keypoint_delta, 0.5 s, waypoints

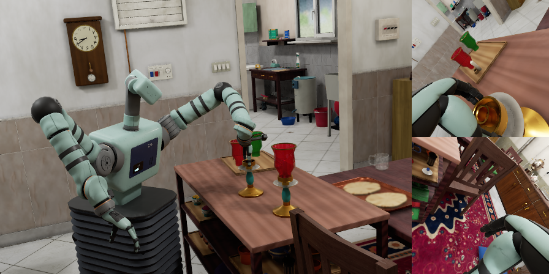R -307 600 1208, -8 100 6, 88 9 -46, 81, tips 13 -10 103, 18 89 104, 3 90 105. L 135 537 1766, 0 100 0, 2 0 -100, 62, tips 13 -2 104, 18 -77 105, 3 -77 105. Base. Camera 683, -2 23 97, 100 9 0

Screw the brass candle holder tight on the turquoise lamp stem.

R499500501501501498502499499 L498500501576500540425501457t500501500i500499500m500500500 B500500500
